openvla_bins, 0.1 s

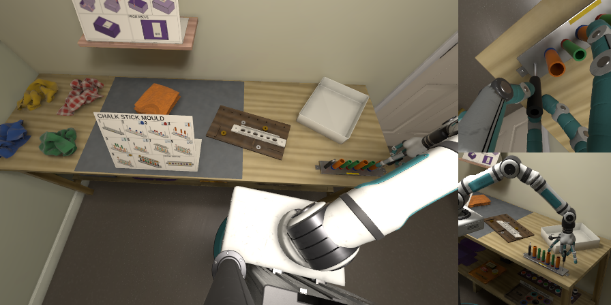R 749 32 826, 1 43 90, 5 -90 43, 13, tips 0 -14 147, 90 -29 145, 8 12 146, -9 12 146, -90 -29 145. Base. Head 12 64. Camera 895, 0 -44 -90

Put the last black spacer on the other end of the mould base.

128 130 132 128 128 128 1 128 128 128 128 128 128 128 128 128 128 128 128 128 128 128 128 128 128 128 128
